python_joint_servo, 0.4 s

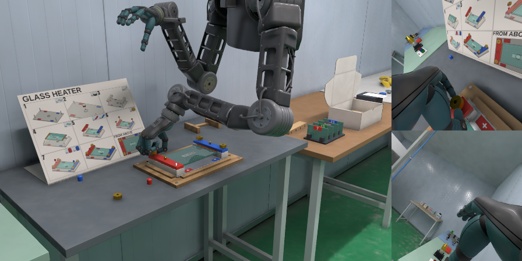R joints 10 6 -27 141 28 -65 -6, 419 42 449, 46 54 -70, 44 54 71, 96, tips 15 -12 123, 21 106 124, 4 106 125, -13 107 122. L joints 6 23 -57 111 -17 -84 74, 381 59 49, -1 -1 -100, -97 -25 1, 14, tips 17 -26 107, 17 -67 108, 7 -44 74, -10 -40 66. Torso joints 526. Base. Camera 528 1296 546, -22 -92 -31, -97 23 0
right.servo_j([0.181, 0.106, -0.476, 2.466, 0.484, -1.126, -0.101])
right.gripper.move(0.096)
right.move_thumb(0.015, -0.012, 0.123)
right.move_index(0.021, 0.106, 0.124)
right.move_middle(0.004, 0.106, 0.125)
right.move_ring(-0.013, 0.107, 0.122)
left.servo_j([0.110, 0.394, -0.991, 1.937, -0.304, -1.469, 1.294])
left.gripper.move(0.014)
left.move_thumb(0.017, -0.026, 0.107)
left.move_index(0.017, -0.067, 0.108)
left.move_middle(0.007, -0.044, 0.074)
left.move_ring(-0.010, -0.040, 0.066)
torso.move(0.526)
base.move(0.000, 0.000, 0.000)

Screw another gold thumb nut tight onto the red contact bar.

right.servo_j([0.180, 0.105, -0.477, 2.466, 0.482, -1.125, -0.100])
left.servo_j([0.097, 0.180, -0.943, 1.791, -0.464, -1.780, 1.638])
left.gripper.move(0.013)
left.move_thumb(0.017, -0.026, 0.106)
left.move_middle(0.007, -0.044, 0.073)
